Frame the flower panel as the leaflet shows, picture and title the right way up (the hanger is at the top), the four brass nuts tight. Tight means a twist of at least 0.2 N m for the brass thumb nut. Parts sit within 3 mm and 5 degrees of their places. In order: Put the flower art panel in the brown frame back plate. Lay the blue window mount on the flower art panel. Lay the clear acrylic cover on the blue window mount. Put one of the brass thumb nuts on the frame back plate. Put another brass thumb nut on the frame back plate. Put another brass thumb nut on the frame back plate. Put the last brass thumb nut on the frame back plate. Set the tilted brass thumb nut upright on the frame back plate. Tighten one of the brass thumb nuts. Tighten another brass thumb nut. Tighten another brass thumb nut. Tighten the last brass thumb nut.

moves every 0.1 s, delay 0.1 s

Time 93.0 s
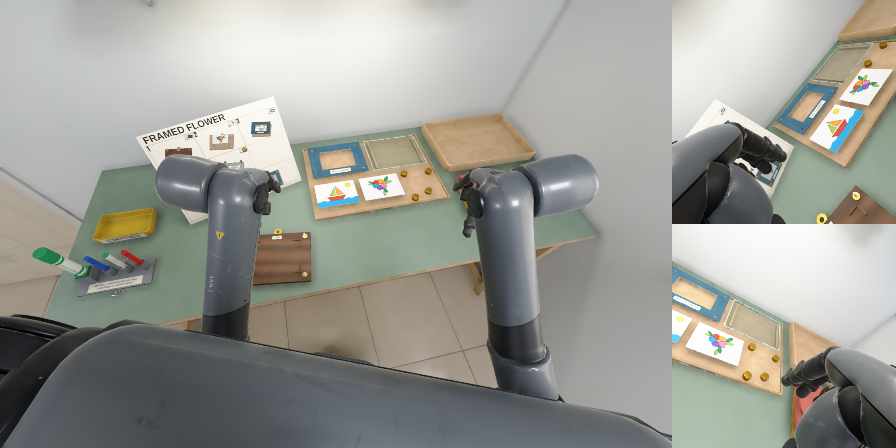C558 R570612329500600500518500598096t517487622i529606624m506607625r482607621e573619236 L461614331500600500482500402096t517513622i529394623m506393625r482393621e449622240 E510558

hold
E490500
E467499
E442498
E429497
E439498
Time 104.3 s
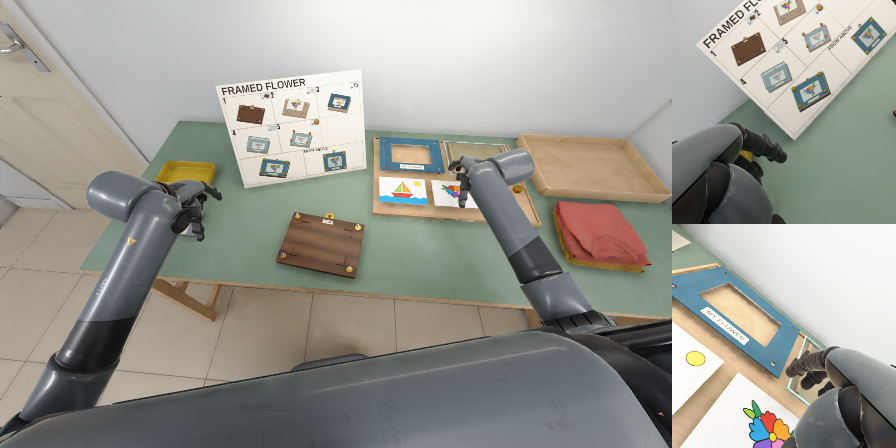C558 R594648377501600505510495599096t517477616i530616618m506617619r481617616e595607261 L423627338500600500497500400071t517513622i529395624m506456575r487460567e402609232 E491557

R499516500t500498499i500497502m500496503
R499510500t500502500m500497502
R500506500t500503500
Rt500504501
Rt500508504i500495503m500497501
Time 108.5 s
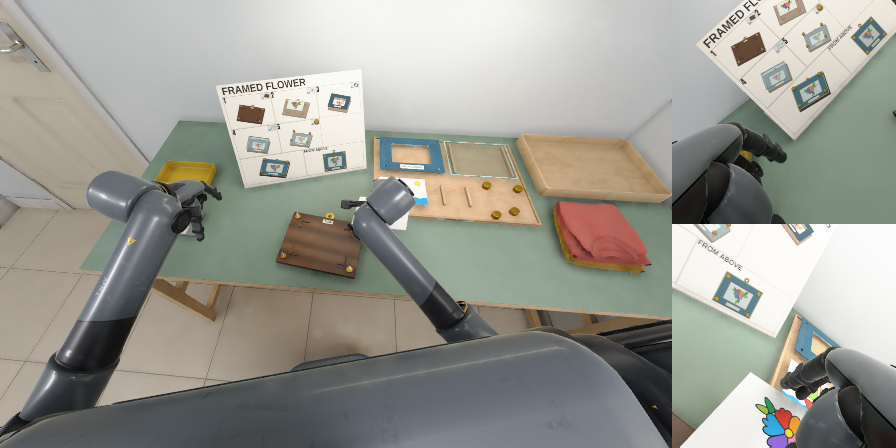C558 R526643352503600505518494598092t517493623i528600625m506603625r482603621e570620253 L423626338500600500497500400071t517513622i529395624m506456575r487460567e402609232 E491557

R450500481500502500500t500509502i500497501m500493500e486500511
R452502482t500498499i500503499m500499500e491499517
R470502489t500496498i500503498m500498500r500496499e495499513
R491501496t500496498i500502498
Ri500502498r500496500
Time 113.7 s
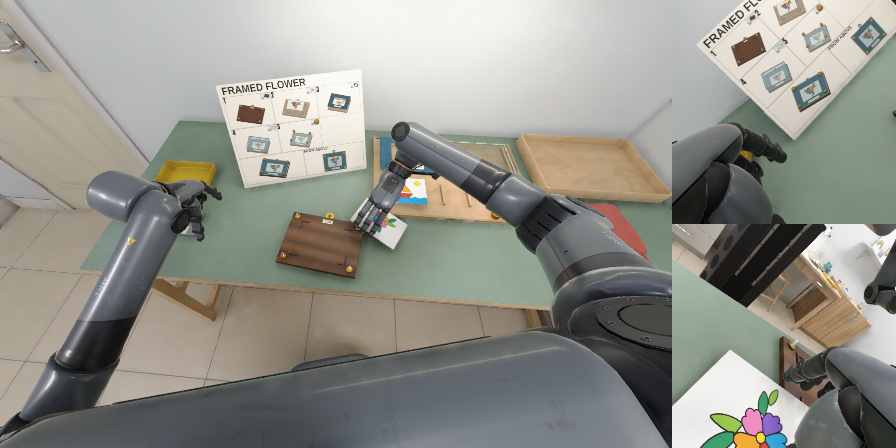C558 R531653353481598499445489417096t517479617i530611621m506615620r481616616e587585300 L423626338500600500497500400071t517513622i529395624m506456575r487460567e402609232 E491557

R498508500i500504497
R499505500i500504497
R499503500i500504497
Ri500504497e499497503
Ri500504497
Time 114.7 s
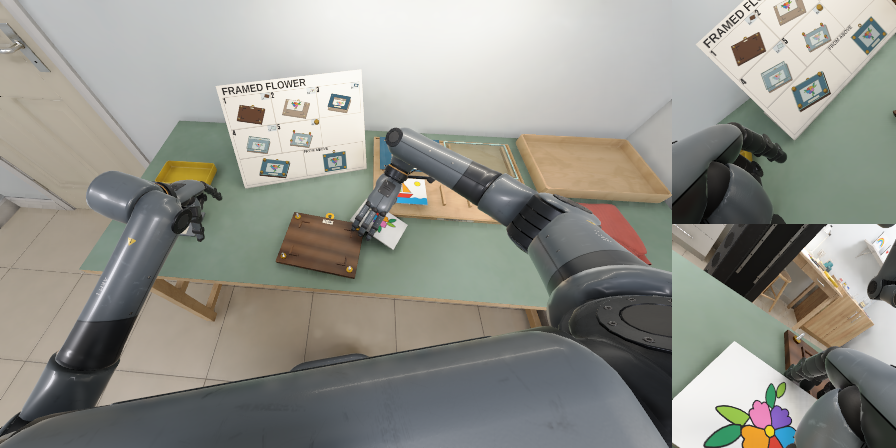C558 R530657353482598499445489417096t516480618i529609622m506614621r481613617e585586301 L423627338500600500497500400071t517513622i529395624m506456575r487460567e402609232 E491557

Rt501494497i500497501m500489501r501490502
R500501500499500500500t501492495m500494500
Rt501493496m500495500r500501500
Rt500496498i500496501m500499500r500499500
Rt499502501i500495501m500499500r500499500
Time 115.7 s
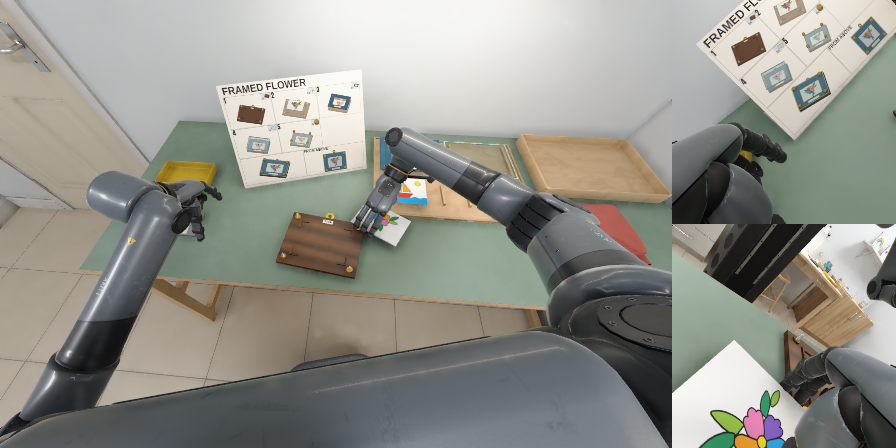C558 R530657353483598498445489417096t516477617i528597625m506598624r482602621e585586301 L423627338500600500497500400071t517513622i529395624m506456575r487460567e402609232 E491557

Rt501507503i499489500m500491500
Rt501511503
R501499500t501513504r500498500
R501498500t501513505i500494500m500496500
R500497500
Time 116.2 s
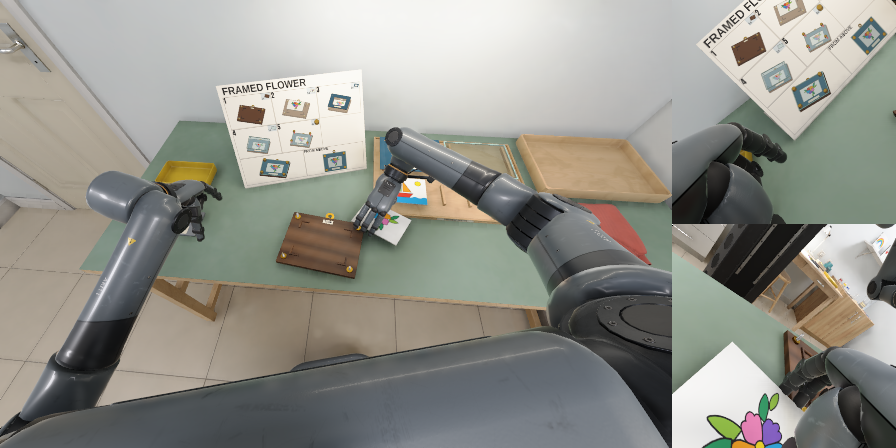C558 R530657353483598498445489417096t516476616i528592625m506592624r482602621e585585301 L423627338500600500497500400071t517513622i529395624m506456575r487460567e402609232 E491557

R500497500i500493500r500497501
R501496500
R501495500i500494500m500497500r500499500
R500493500t501505502
R500492500
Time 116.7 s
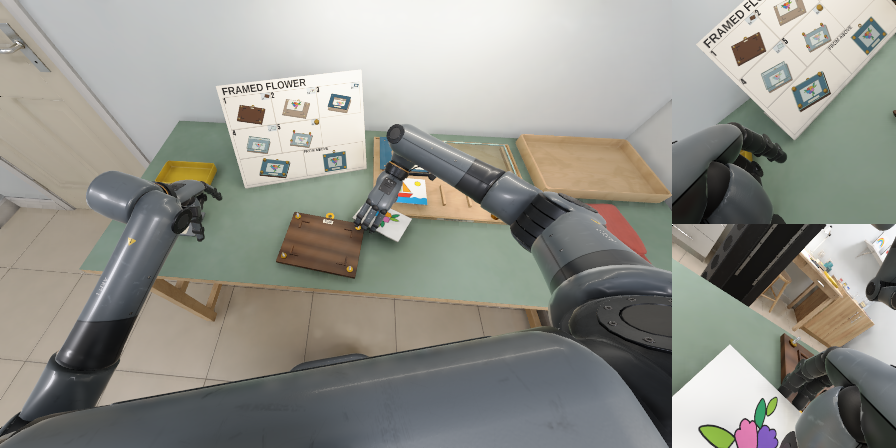C558 R530654353483599499445489417087t516485621i527588625m506589624r483599622e586585301 L423627338500600500497500400071t517513622i529395624m506456575r487460567e402609232 E491557

R500493500t500507502i500504500m500505500
R499495500t500507503i501505501m500505500r500499500
R499497500t500497500i501509500m500506500r500496500
Rt500499500
Rt500505500
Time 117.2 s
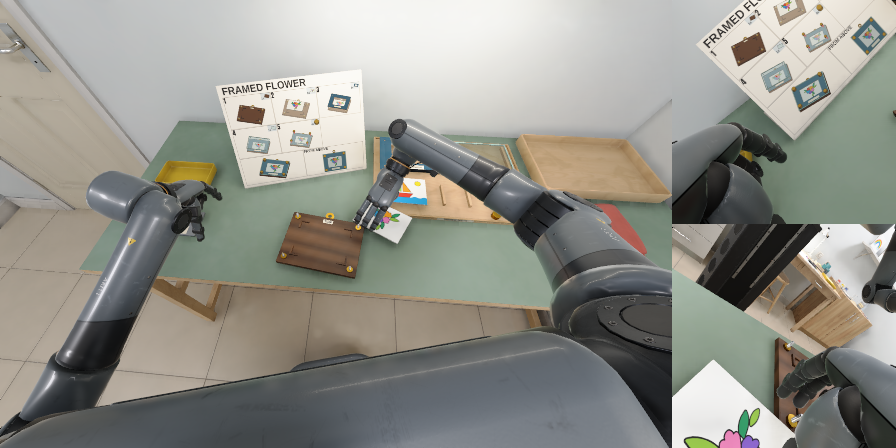C558 R530651353482598498445489417083t517492623i528591625m506593625r483598621e587584301 L423627338500600500497500400071t517513622i529395624m506456575r487460567e402609232 E491557

Rt500508501m500501500
Ri500501500m500499500
Rt500499500i501503500m500488499r501493500
Rt500494499i501507500m500462483r503467491
Rt500491499i501507500m500455464r504449469
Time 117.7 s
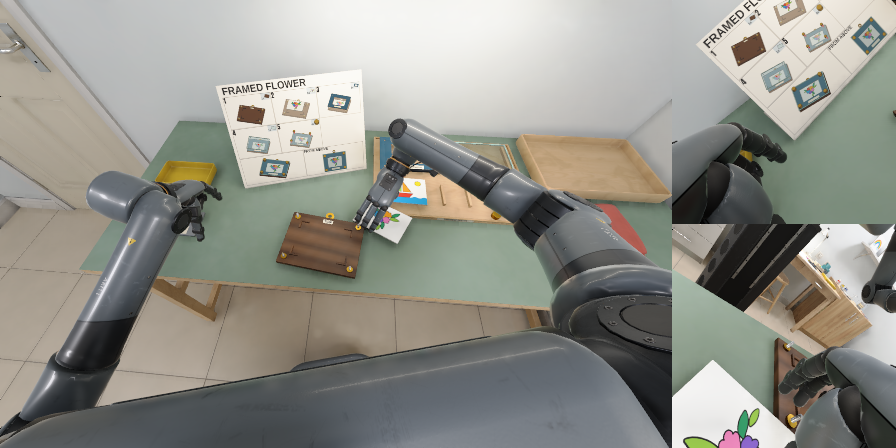C558 R530651353482598498445489417080t517497624i528596625m506592624r483594621e587584301 L423627338500600500497500400071t517513622i529395624m506456575r487460567e402609232 E491557

Rt500492499i500503500m500465459r503457452
Ri500503499m500485471r501480459
Rr500495477
Rm500499494r500499491
Rm500500495
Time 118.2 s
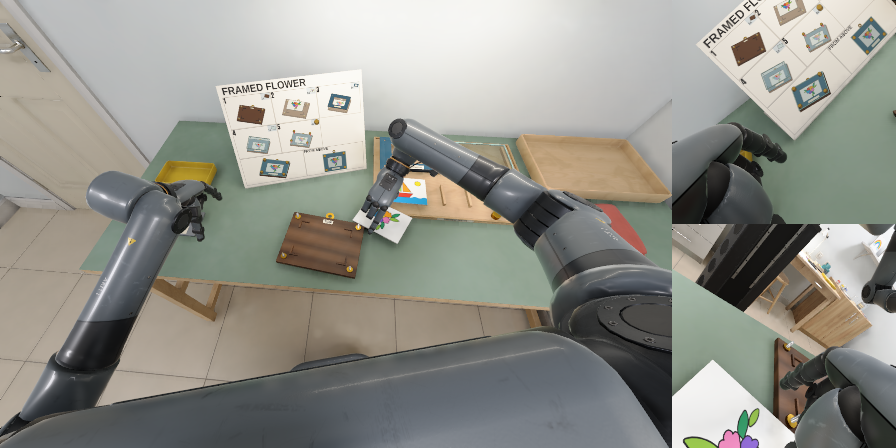C558 R530651353482598498445489417068t517488622i529602625m506544581r487541573e587584301 L423627338500600500497500400071t517513622i529395624m506456575r487460567e402609232 E491557

hold
hold
hold
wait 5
R502494498500510499500t500507502i500499500 Lt500498500i499504501
R505489497499521497500t500514502i499494501 Lt500493502i499512502
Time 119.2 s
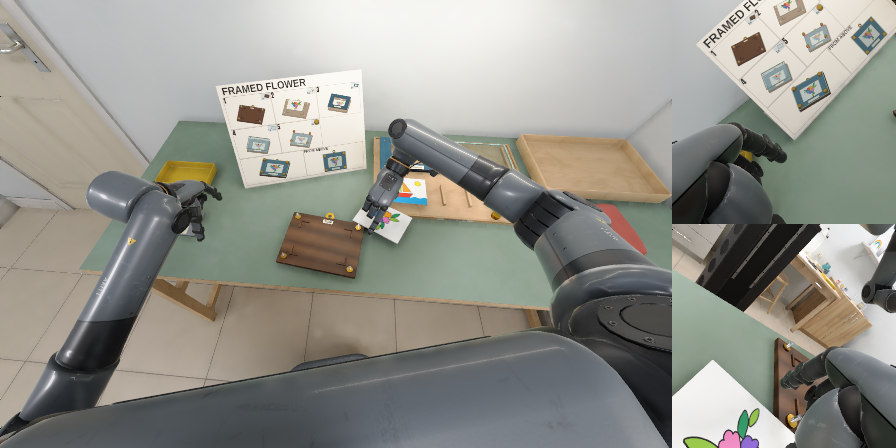C558 R530651353482598498445489417069t517487622i529603625m506544575r487540567e587584301 L423627338500600500497500400071t517513622i529395624m506456575r487460567e402609232 E491557

R508486496498528497500t500517501i499490500 Lt500488502i498516501
R508486495498530497500t500513500i499492499 Lt500486501i499513500
R508487495498532497500t500511500 Li499511500
R507490496497535498500t500512500i500494499e531489473 L501500501i499512500
R508494496496538498500t500515500i499489500 L511500504500501499500t500496499i499512500
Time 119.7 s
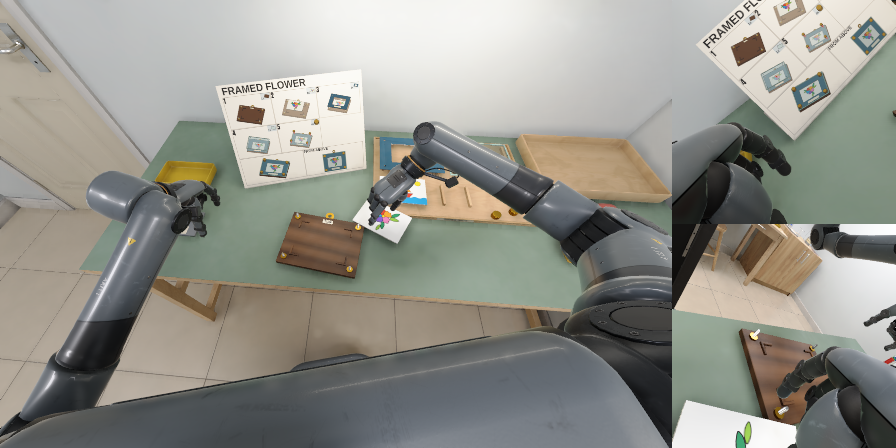C558 R534644352489599503411491455044t517507623i528590625m506544575r487540567e602581290 L423627338500600500497500400046t517497625i527413625m506456575r487460567e402609232 E491557

R509498495495539498500t500512500i499488500 L525500508499503498500t500491500i499512500
R511499495495541499500t500508500i499488500 L540500513499504497500t500488500i500505500
R511500495495543499500t500499500i499489500 L550500517499505496500t500490500i500505500
R511500495495543500500t500499500i500495500 L553502518499506496500t500491500
R509499495495542501500t500498500e511502470 L554504517499506495500t500491500
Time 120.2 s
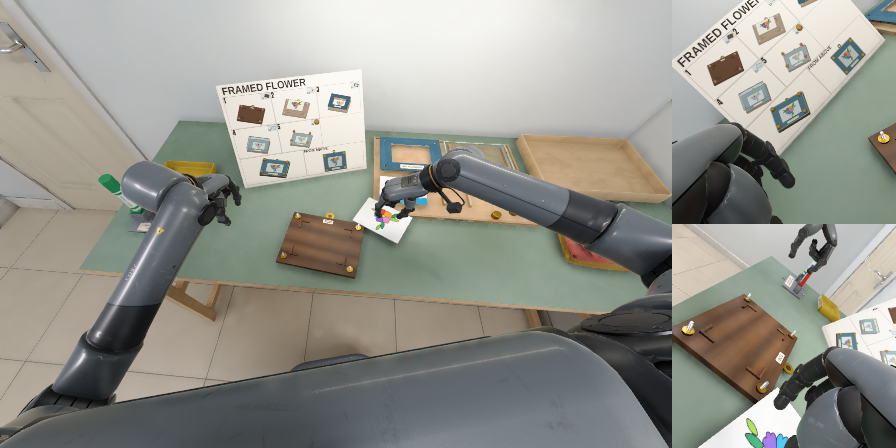C558 R539642349494600500405494530020t517522624i526574625m506544575r487540567e616573274 L439627343504600498491499400027t517486624i526428625m506456575r487460567e407611241 E491557

R510499495495543502500t500506499i499494499r500500499e505520463 L555506518499506495500t500496499i499508498m500500499r500500499
R511499495496545503500t500501500i500498500e498531461 L555508518499506495500t499500500i500501500r500501500
R513500496496545503500t500503499i500496499e491538461 L555511518499506495500t500499500i500501500r500501500
R513502496497544504500t500500501i500501500 L554514518500506495500t501488498i500508498m500500498r500500498
R513506496498543504500i500501500r500500501 L552517518500506495500t500498500i500498500m500500501r500499500
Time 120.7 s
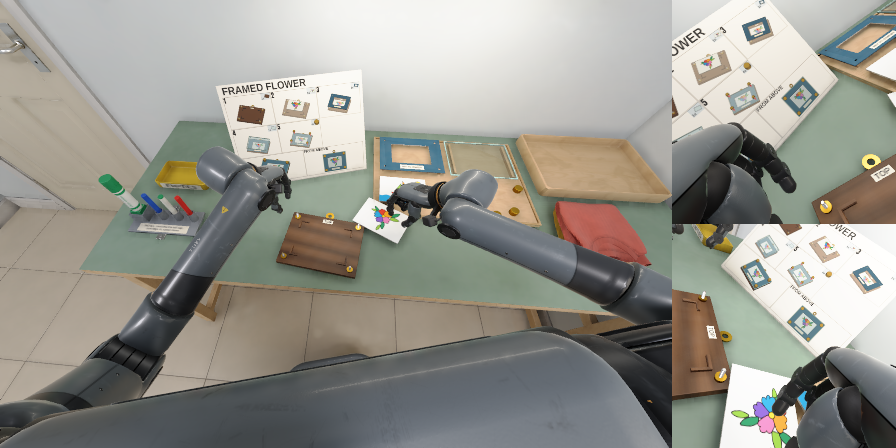C558 R544642346489599497449497586017t517523623i525569625m506544575r487540566e617583256 L466630352511599495481497402019t517480623i525433624m506456575r487460567e419613256 E491557

R513508496498542504500 L550518517499505495500t499500500m500500501
R512509496498540504500 L549519516499505496500t499504501r500500501e521494522
R511509495499538503500 L546520516500505496500e509487526
R510509495499535503500t500500499 L542520515500504496500e505484526
R508509495500532503500 L537519514500503496500e506483526
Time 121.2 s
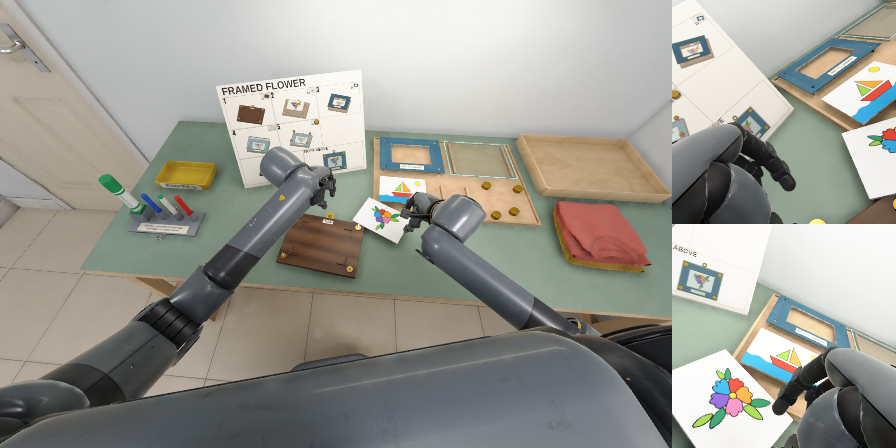C558 R550645344480598505523499597017t517523624i526569625m506544575r487540567e602604241 L495639361518598491470497405016t517477623i526431625m506456575r487460567e430609269 E491557

R508509495500529503500 L535517513500503496500e507482525
R507508495500526502500 L530515511500503496500e511485520
R504505497500516501500 L518510507e509492510
Le503498502
hold
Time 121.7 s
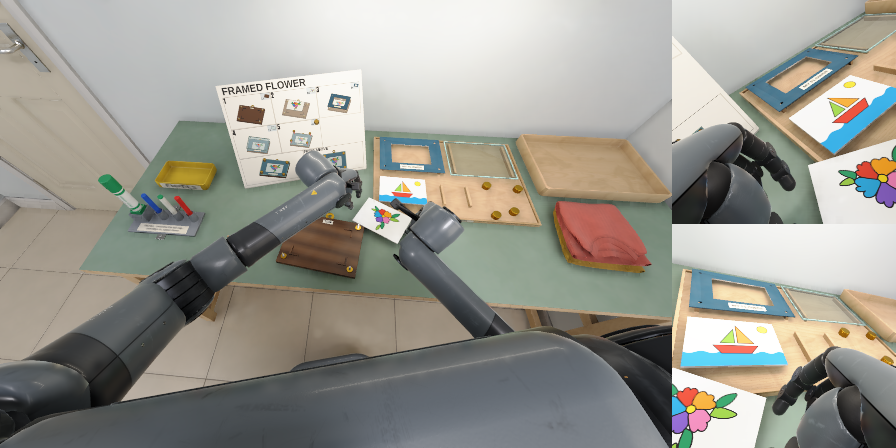C558 R554648342480596518570502571017t517523623i526569625m506544575r487540567e589613236 L516649367523597488463497407017t516477624i526430625m506456575r487460567e436601281 E491557

hold
hold
hold
R501506500499500500500 L502504500500501500500
R502512500 L503507500
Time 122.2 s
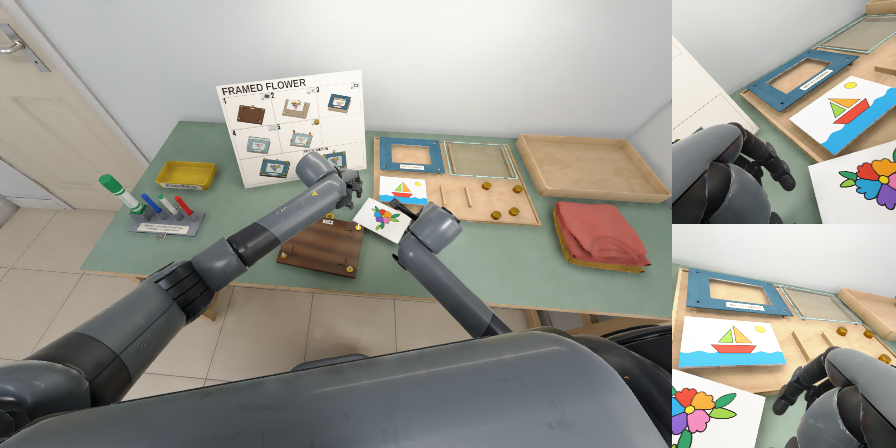C558 R554649342480596518571502571017t517523623i526569625m506544575r487540567e589613237 L516649367523597489463498407017t516477624i526430625m506456575r487460567e436601281 E491557

R502514501499500500500 L504508500
R502514501499500501500 L504508500500501500500
R501512500e502499501 L503510500
R500511500 L501511500
R499511500 L500511499
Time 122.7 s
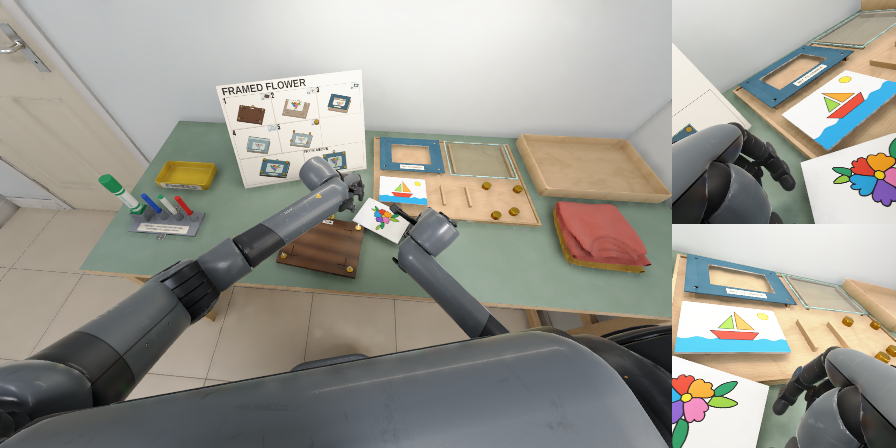C558 R555655342479597516571504571017t517523623i526569625m506544575r487540567e589613236 L517653367523597488461498408017t516477624i526430625m506456575r487460567e438601281 E491557

R499510500 L500510499
R499506501 L501506499
R498502502 L502502498
R497500502 L503500498
R497500501 L504500498
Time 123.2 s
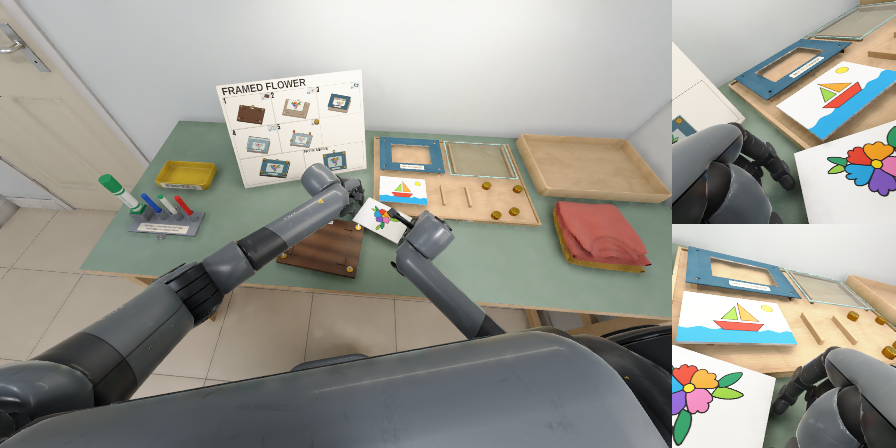C558 R554659342479597516571503571017t517523623i526569625m506544575r487540567e589613237 L518657367523597488461498408017t516477624i526430625m506456575r487460567e439602280 E491557

R497500501 L503500498
R497500502 L503499498t501500500
L502499498
R498499501t501499501
Rt502499501 L502500499
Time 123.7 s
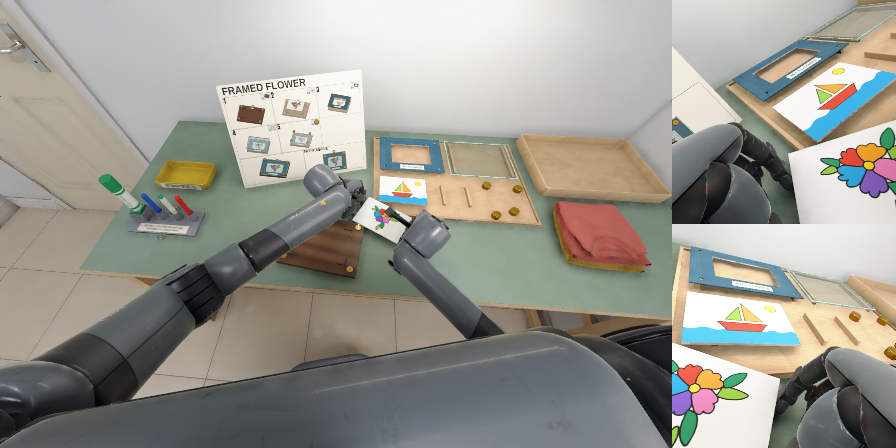C558 R553660343480597516571504571016t515523623i526569625m506544575r487540567e588614238 L519657366523597488461498408017t515477623i526430625m506456575r487460567e440602280 E491557

Lt503501500
R498499501500499500500t503499501i500501501 L502499499
R497496502500498500500 L503496498500501499500i500500501
R496493502500497500500t503498500 L504493498500503499500t504501501
R495488502 L504488497
R494484501t504498500i500500499 L503484497
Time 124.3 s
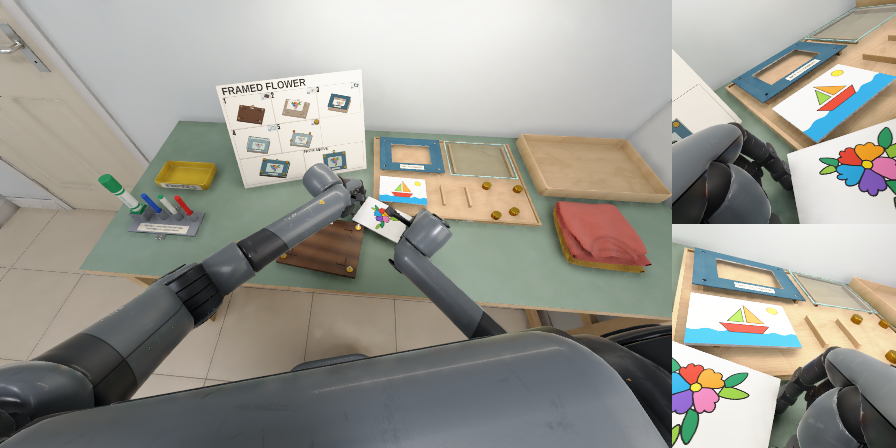C558 R553658343480597515569504572017t515524624i526570626m506544575r487540567e588614238 L519656366523597488460498409017t516477623i526430625m506456575r487460567e439602280 E491557

R489484500501497501500i500499499 L497485494500499500500t504501500e487498500
R483486498501496501500 L490487490500497500500e480501496
R476490496500495501500t504498501 L481491485499496499500e477507487
R470494494500493501500 L475495482499495499500t505501500i500500499e475510480
R468496494500492500500t504498500 L473498480499494499500e475510478
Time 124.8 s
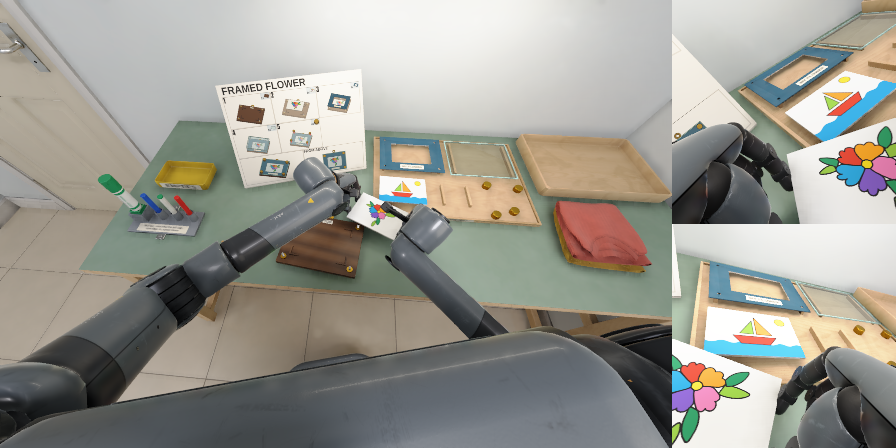C558 R547652342479597514565504575017t516523624i526570625m506544575r487540567e588614239 L512649363523597489463498407017t516477623i526430625m506456575r487460567e430603278 E491557

R467497493501493500500 L472499480499493499500
R467498493501493501500t505498500 L472499480500493500500
R466499493500492501500e494503507 L472500480500494500500t503500500
R466499493500492501500t505497501e494503509 L472501480499494499500t502496500i500504500m500500499r500500499
R466500494500493501500 L473501480499494499500t502492499i500508499m500500497r500500497
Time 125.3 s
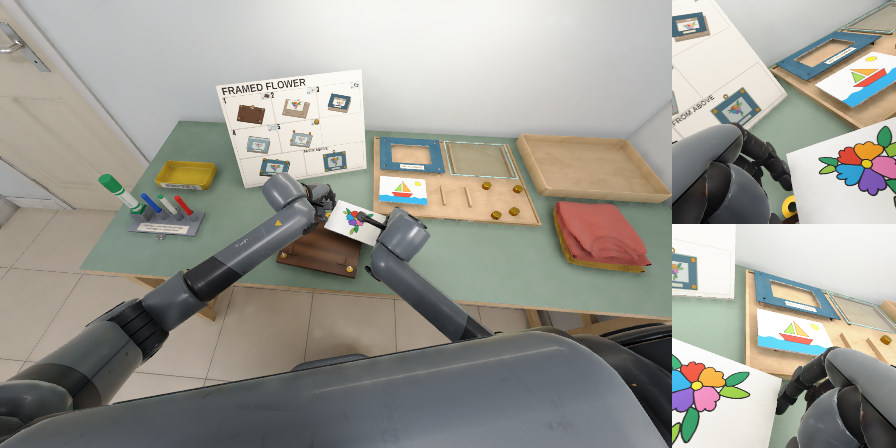C558 R532651338478597511555503583017t516523623i526570625m506544575r487540567e585615241 L494649354524597493476499403017t516477623i526430624m506456575r487460567e417607265 E491557

R466500494500493501500 L473501480499494500500t502491499i499509498
R466499493500492501500 L473500480500494500500t502494499i499507498m500500497r500500497
R467499493501493501500t505499500i500501501 L474501481500494499500t502500500i500501500m500500497r500500497
R470499494501494501500 L476501483499494499500t502503501i500499501m500500497r500500497
R476499496500495502500t505500500 L483501486499496500500t502504501i500498501m500500497r500499498
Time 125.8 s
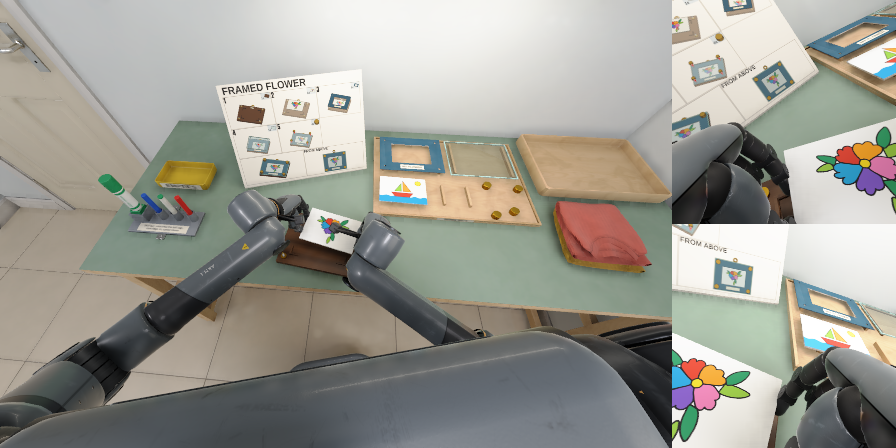C558 R517652334477597508545504589018t517522624i526569625m506544575r487540567e580618244 L479649346525597495487498401006t515469622i525436623m506456571r487460563e406608250 E491557

R482499497500496502500 L491501490500498500500t502504501i500498500m500500499
Ri500501500 L498500494t502504501m500500501r500500501
R494498500500499501500 L503500497t502505501i500498500m500500502r500500502
Lm500500503r500500503
Ri500501500
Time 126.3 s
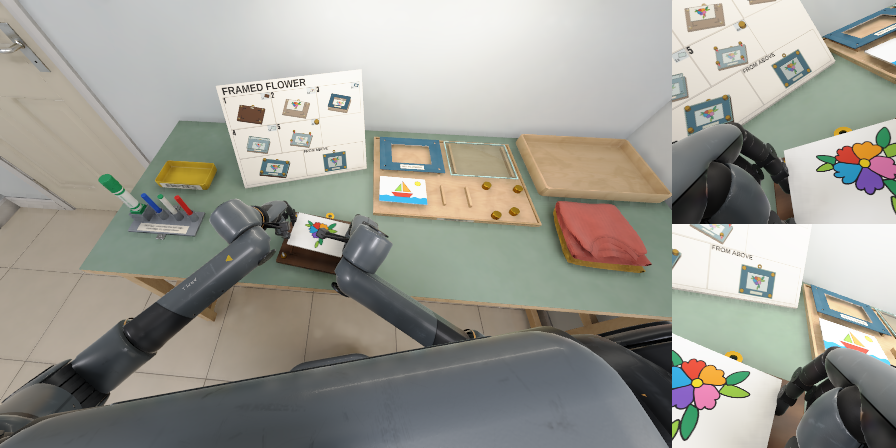C558 R509652332476597506539504592018t517522624i526569625m506544575r487540567e578618245 L470649342526597497494498400010t515471623i525434624m506456570r487459562e403608244 E491557

Li500498501m500500502r500500502
R497501500t504500501 L507503497
R499503500500499501500i500501500e505498501 L508505496500500499500t502504501m500500501r500501501
R500504499500498501500 L509507495500499499500m500500501
R500503499501498501500t504500500 L509507495500499500500r500500501
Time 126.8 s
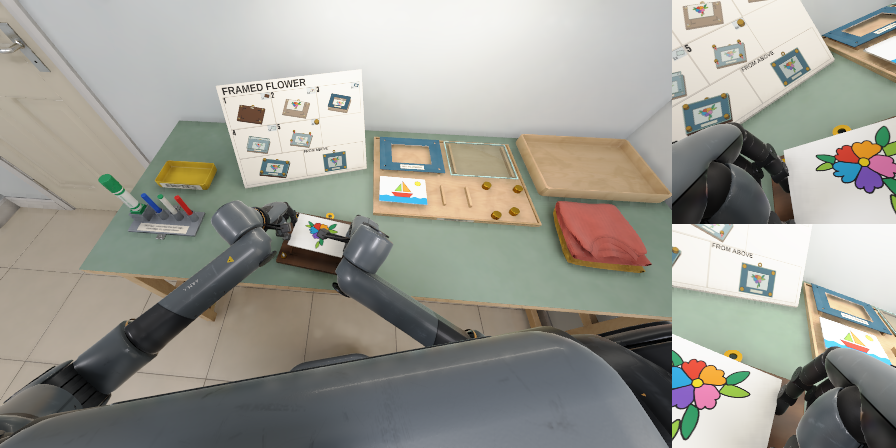C558 R510652332476597506539504592017t517523624i526570625m506544575r487540567e579618245 L470650341526597497494498400011t515472623i525432625m506456572r487459564e403608244 E491557

R499502500 L507506496r500500501
R497501500 L505504497
R497501500 L503504498
R498501500 L503504499
R499502500t503499500 L503504499
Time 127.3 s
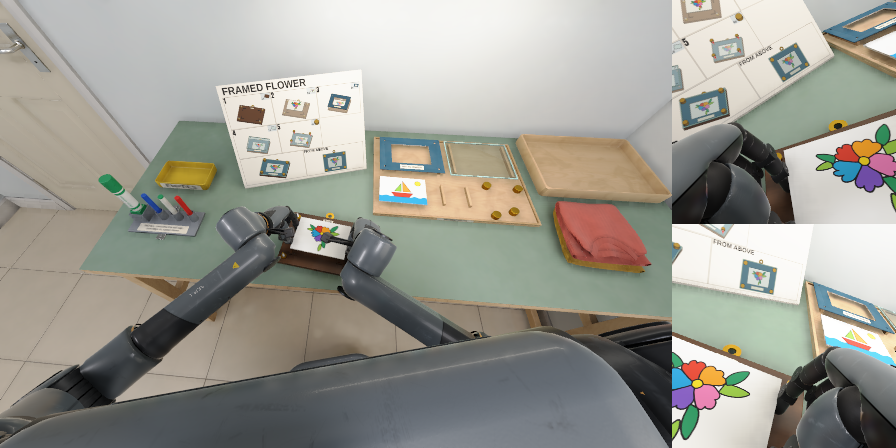C558 R511654331475597506537504593017t517523624i526570625m506544575r487540567e581617244 L471653340526597497496498400012t515474623i525432625m506456573r487460566e405610243 E491557

R499502500 L503503499
Lm500500501
hold
Rt502499500
hold
Ri500500499 L502501499
R499500500 L501501499
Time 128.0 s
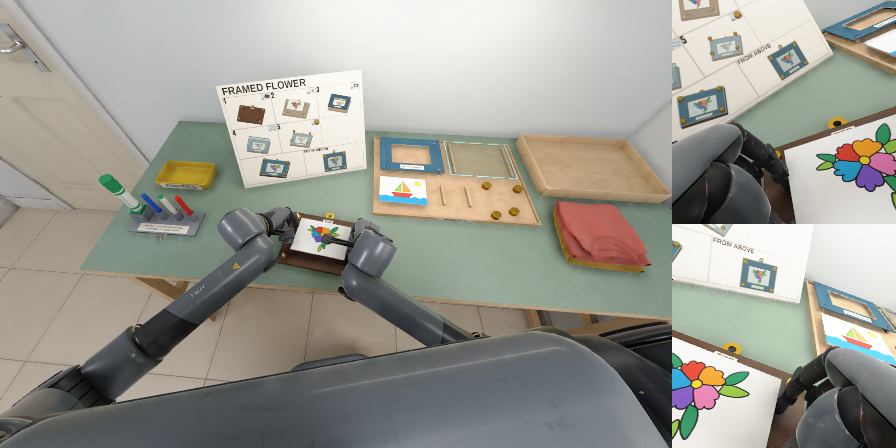C558 R511655331475597506537504593017t518523623i526570625m506544575r487540567e581617244 L471654341526597497495498400013t515474623i525432625m506456574r487460566e405610243 E491557

R500500500t502499500 L500501499
R501500499t501500500 L499501499
R502500499t500505499i500496500m500500499r500500499 L498501499i500499500
Rt500511498i499491498m500500497r500500497 L498500500
R502500500t500512498i499489498 L498500500
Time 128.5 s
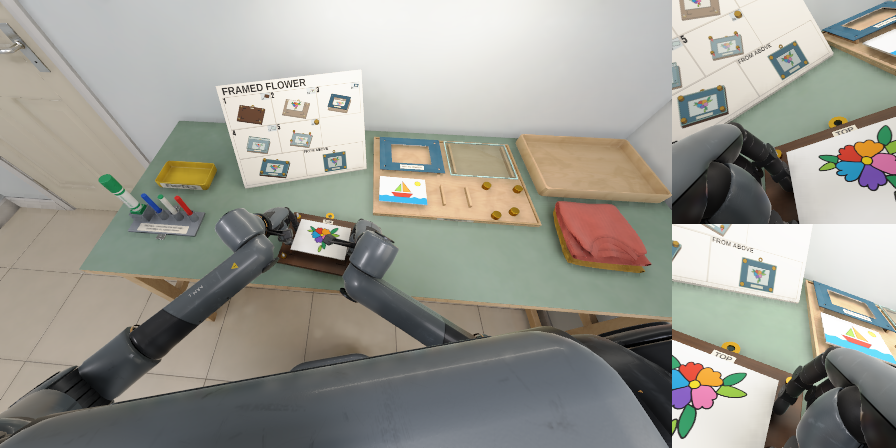C558 R512656331475597506537504593014t518525623i525568624m506544574r487540567e581617244 L471654340526597497495498400014t517474623i525431625m506456574r487460566e404609242 E491557

R502500500t499496501i500504501m500500502r500500501 L498500500
R502500499m500500503 L498500500t500503500i500499500m500500501r500500501
R502500499 L498500500
R502499500 L498500500
R502499500 L498500500t499503500
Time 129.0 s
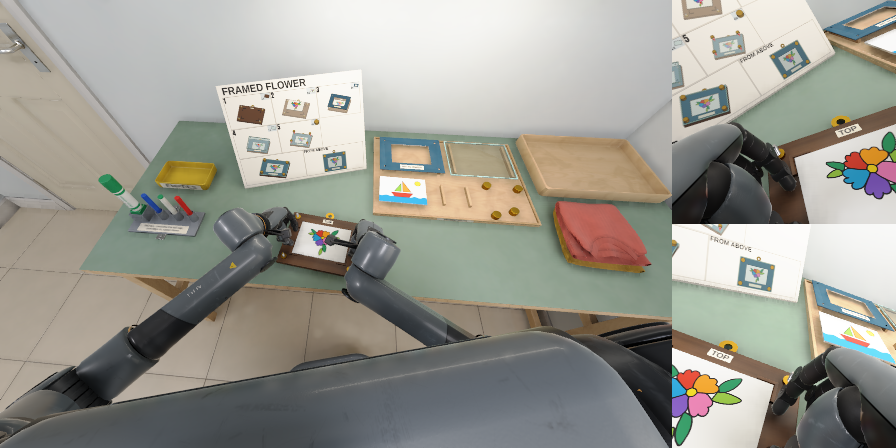C558 R513656331475597506537504593016t517524624i526570625m506544575r487540567e582617243 L470654341526597497495498400015t517475623i526430625m506456575r487460566e404609242 E491557

L498501501t499503500e496497502
R501500500 L498501500t499503500
R502500500 L498500500t499503501
R502500499 L498500500
L498500501
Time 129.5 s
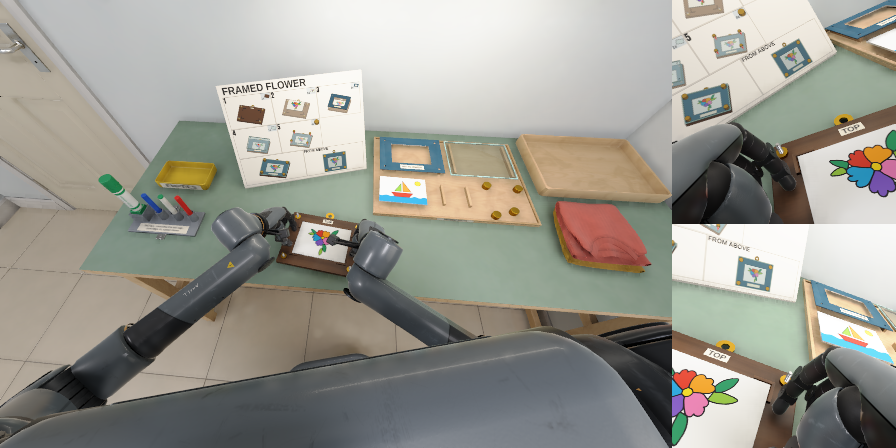C558 R514655331475597506537504593017t517523624i526570625m506544575r487540567e583617243 L469654341526597497495498400018t517478624i526430625m506456575r487460566e402608243 E491557

R501500500 Lt499501500
hold
hold
Lt499500500
R500498500t500497500i500502500 L500498500t499502500i500497500
R500488500t500492500i501508500 L500489500t499509499i501492500
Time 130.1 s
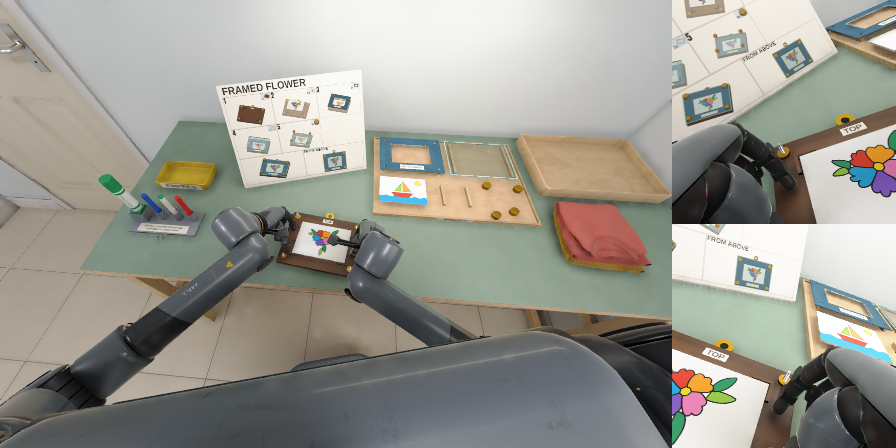C558 R514655331475597506537504593017t517523624i526570625m506544575r487540567e583616242 L468654341526597497495498400019t517479624i526430625m506456575r487460566e402608243 E491557

R500476500t500486500i501513500 L500478500t500513500i501487500
R500470499t500483500i501516500 L500472500t501516500i502484500
R499469499t500482500i501517500e499500510 L501471500t501516500i502482500
R500475500t501485500i502517500 L501476500t501515500i502482500
R500482500t500487499 L500483501t500512500
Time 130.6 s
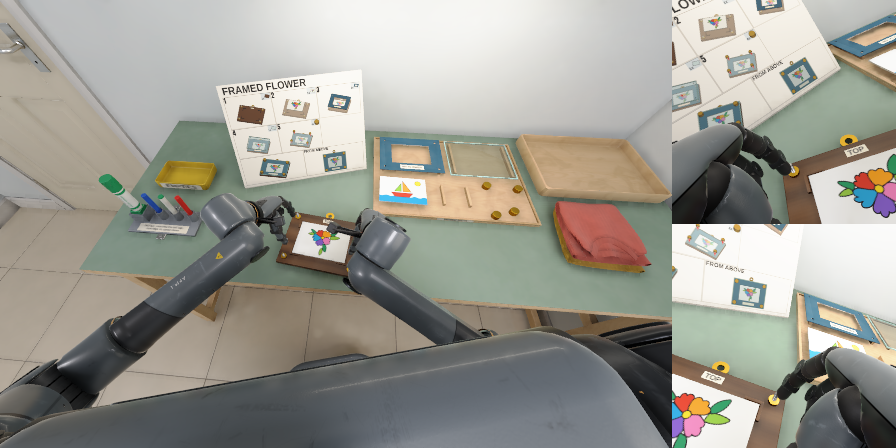C558 R514642331475596507537503593049t517502624i528591625m506544575r487540567e583617245 L468642341526597497495498400050t517499624i528408625m506456575r487460566e400606244 E491557

R500490500i501507500 L500491501
hold
Rt500498500
hold
B501500499
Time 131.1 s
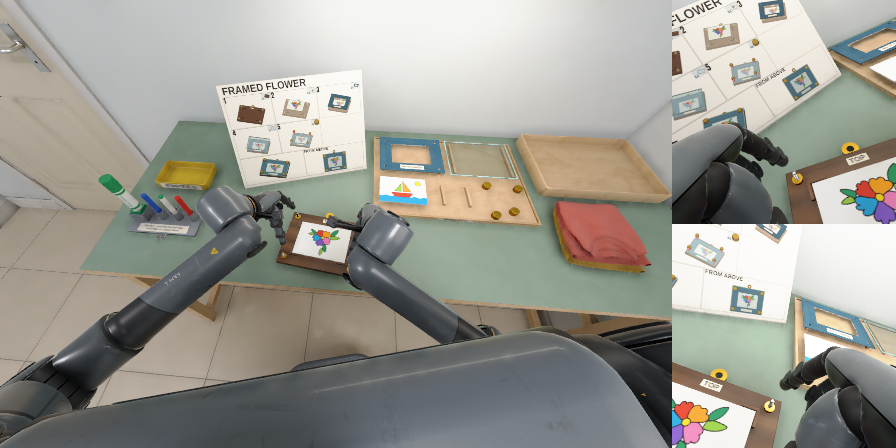C558 R514638331475597506537504593064t517492623i529601625m506544575r487540567e582617246 L468638341526597497495498400064t517508623i529399625m506456575r487460566e399605246 E491557

B507500490
L500500500 B519500474
L501501502 B531499457
B541498444
R502502504 B547497436
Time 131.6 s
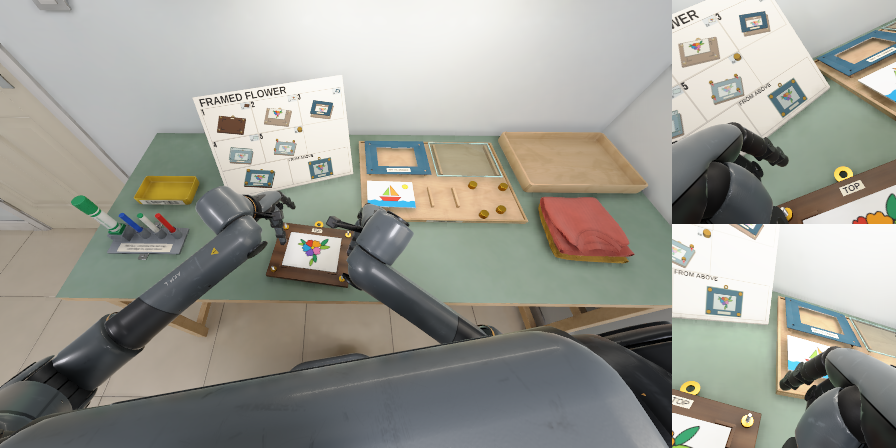C557 R514638331475597507537503593064t517491623i529601625m506544575r487540567e582617247 L469638341526597497495499400064t517508623i529399625m506456575r487460566e400605242 E491557

B548497436
B545498441
B538498451
B527499464
B514500482
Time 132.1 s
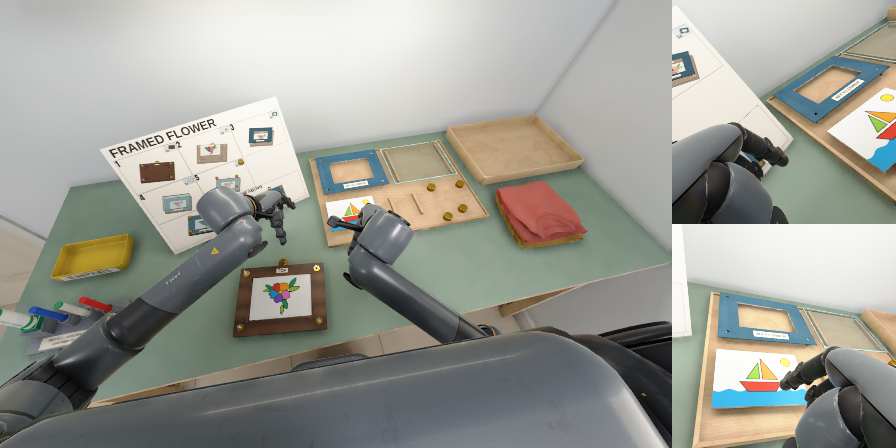C558 R514639330475597506537504593064t517491623i529601625m506544575r487540567e582617245 L468639341526597497495498400064t517508623i529399625m506456575r487460566e399605242 E491557

R499498497
R498498496 L499497496
hold
hold
hold
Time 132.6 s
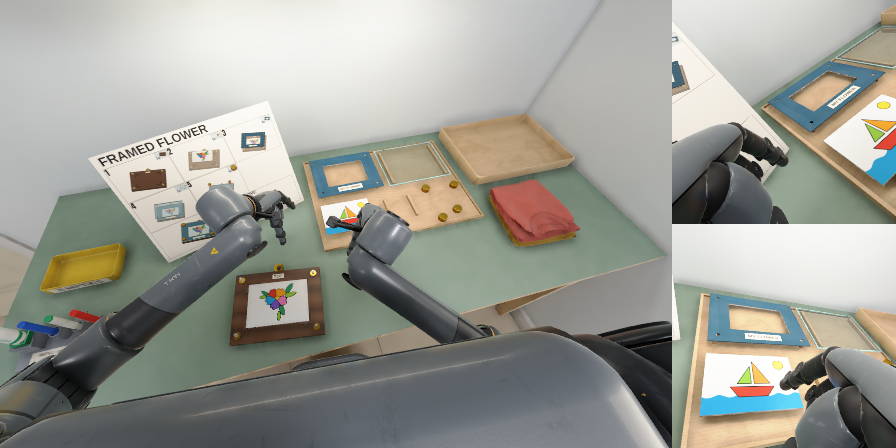C557 R514638331475597507537503593064t517491623i529601625m506544575r487540567e582617247 L468638341526597497495498400064t517508623i529399625m506456575r487460566e400605246 E491557

hold
hold
hold
hold
R501500504 L501500503
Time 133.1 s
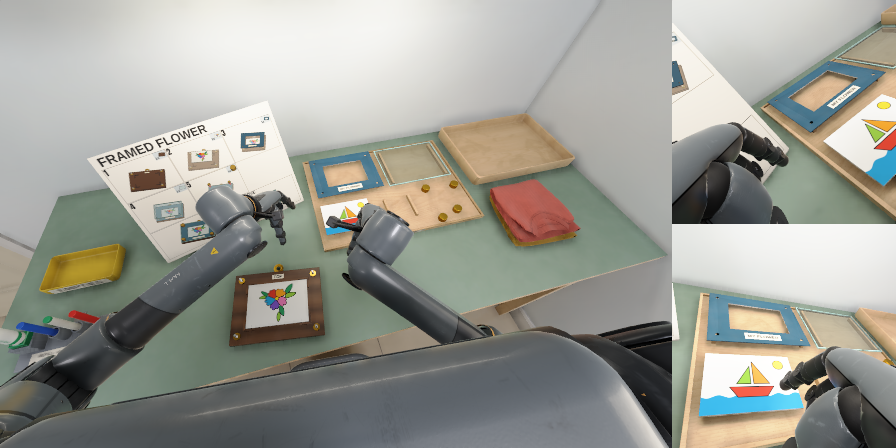C558 R514638331475597506537504593064t517491623i529601625m506544575r487540567e582617246 L468638341526597497495498400064t517508623i529399625m506456575r487460566e400605246 E491557

R506501519500496499500 L504500513500497503500
R512501535500492497500 L507501525500494505500
R516501544500491497500 L508501532500493506500
R516501546501492497500e508491530 L508502533500493506500
R515501544501492497500e508489530 L508501531500493506500
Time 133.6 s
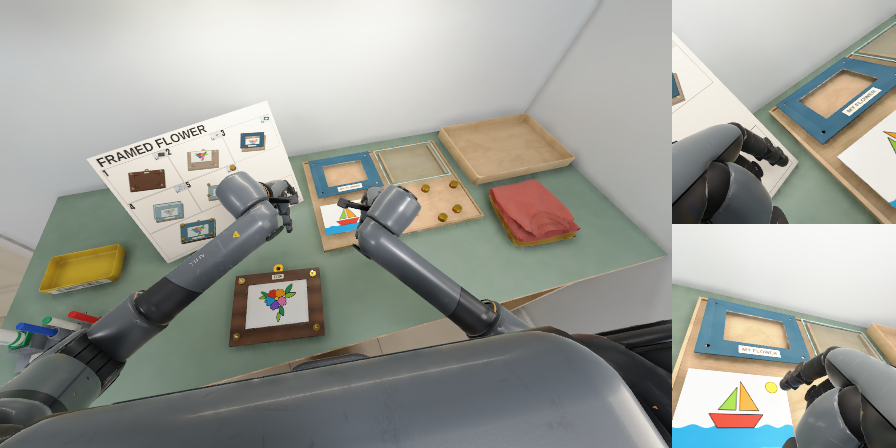C558 R519639346478597504527503596064t517491623i529601625m506544575r487540567e584615254 L471639352519598498503498400064t517508623i529399625m506456575r487460566e405606254 E491557

R515500543501491497500e507489530 L508500530500493507500
R515500544501491497500e505488529 L508500530501493507500
R515501545501491497500 L508501531501493506500
R515502545501491497500 L508501532500493506500
R515502544501491497500 L508501531500493506500
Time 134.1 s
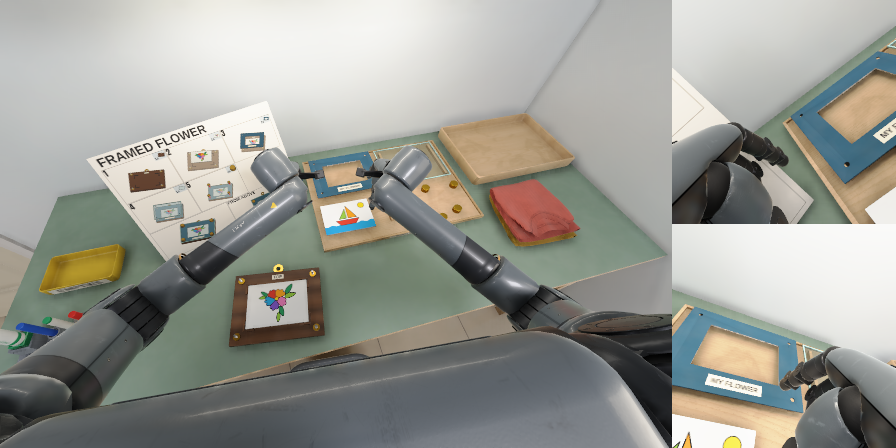C558 R528640370483599501511501599064t517491623i529601625m506544575r487540567e587609271 L475640369508600500517499401064t517508623i529399625m506456575r487460566e418604271 E491557

R514501544501491496500 L508500531501493506500
R515501544501492496500 L508501531501493506500
R514501542501492497500 L508501530500493506500
R513501538501492498500 L507500527500493505500
R510501529501494498500 L506500520501495504500
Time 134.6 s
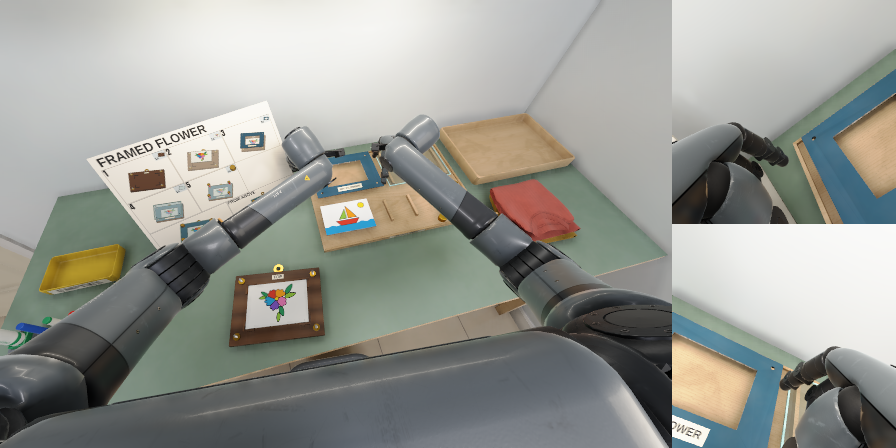C558 R537640394489599499495500600064t517491623i529601625m506544575r487540567e585600287 L480640385496600499530501405064t517508623i529399625m506456575r487460566e434596285 E491557

R506501519501496498500 L503500513501497503500
R502501508 L501500506
hold
R500500499
hold
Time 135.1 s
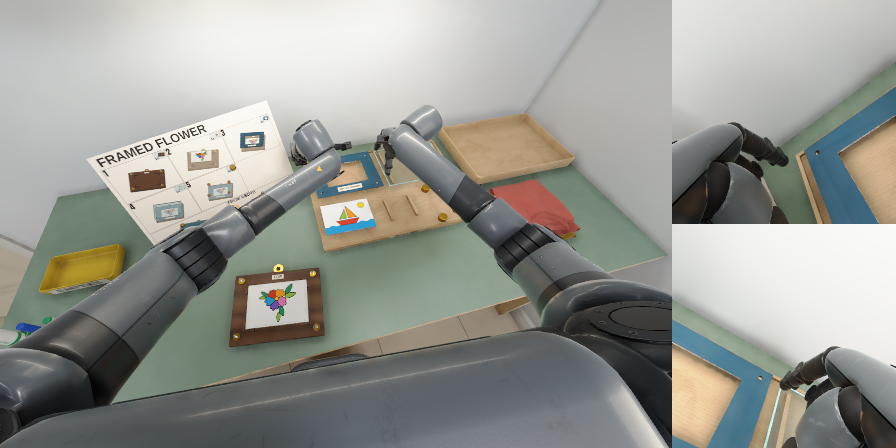C558 R539641401491600500490500599064t517491623i529601625m506544575r487540567e582596294 L481640390493600500533502406064t517508623i529399625m506456575r487460566e443591290 E491557

R500502501 L499501501
R500512508 L497509508
R500522515500499501500 L495518514
R501527518500499502500 L494523517501501500500
R501526517 L495522517
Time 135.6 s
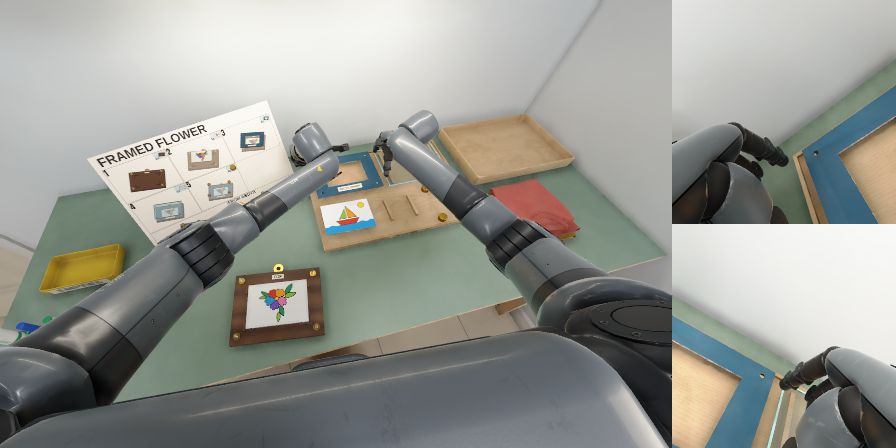C557 R539645404491600499489500599064t517491623i529601625m506544575r487540567e579596296 L480644393492600500533502406064t517508623i529399625m506456575r487460566e446589292 E491557

R500520510 L497516510
R500512503 L499509503
R500508499500500500500 L500507500e503498501
R500509499 L501507500e501497501
R502508501 L501505501501500499500
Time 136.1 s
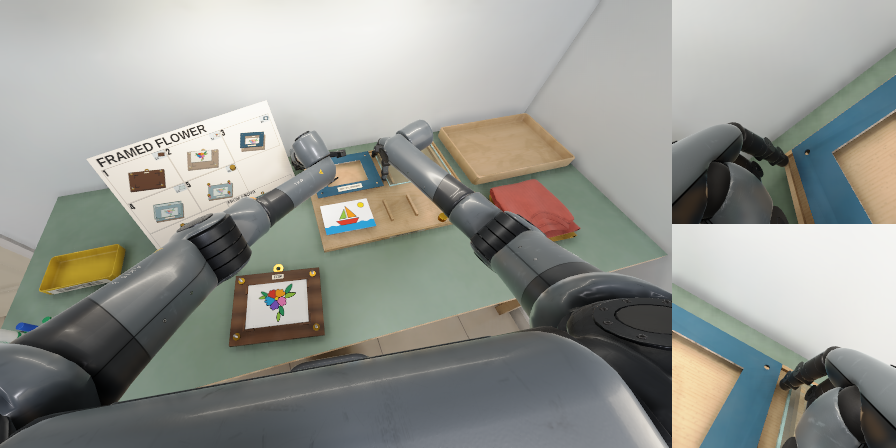C558 R540655409489599499489500599064t517491623i529601625m506544575r487540567e573595299 L479653398492600501532503405064t517508623i529399625m506456575r487460566e453586293 E491557

R504506501 L502504501501500498500
R504502501 L503503500500500497500
R503500500 L503501500500500498500
R502500500 L502500500
L500501500
